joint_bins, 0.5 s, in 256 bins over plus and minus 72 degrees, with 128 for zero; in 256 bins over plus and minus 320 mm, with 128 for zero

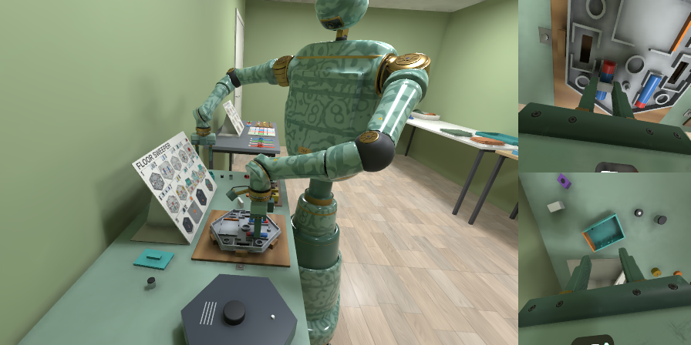R joints 57 82 -90 104 93 -67 -14, 323 -461 121, 0 0 -100, -86 51 0, 47. L joints 60 18 -95 80 86 -86 53, 411 67 54, -1 1 -100, -66 -75 0, 24. Torso joints 453. Base. Camera 827 537 512, -60 -70 -38, -77 63 6

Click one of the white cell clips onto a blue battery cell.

128 128 128 128 128 128 128 108 126 127 128 125 126 130 126 0 128 128 128 128
